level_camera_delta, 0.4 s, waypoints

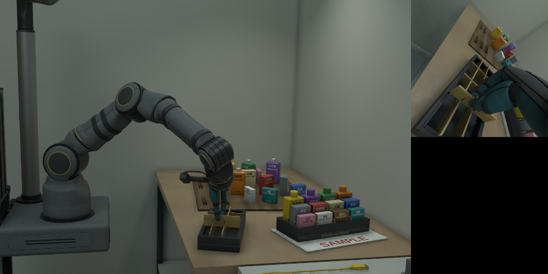R 42 397 1220, 3 100 6, 19 -6 98, 0, tips 13 33 105, 18 45 105, 4 47 105. Base. Camera 470, 0 16 99, 100 -2 0

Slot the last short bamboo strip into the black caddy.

R500506500500500500499t500504499i500497499m500499499 B500500500
